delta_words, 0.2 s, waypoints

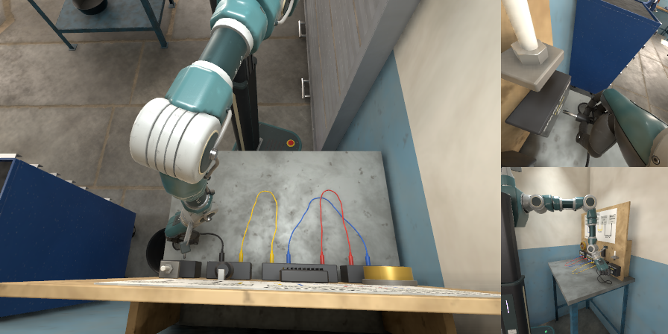R -236 836 86, 13 93 -34, -98 17 9, 3, tips 18 34 106, 19 58 107, 6 45 62, -10 43 56, -22 42 50. Base. Camera 1705, -5 93 37, 100 5 0

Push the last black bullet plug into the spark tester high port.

R left 1 up 1 near 6 tipaway 0 close 3t502516491i502484490m500500500r500500500l500500500 B500500500
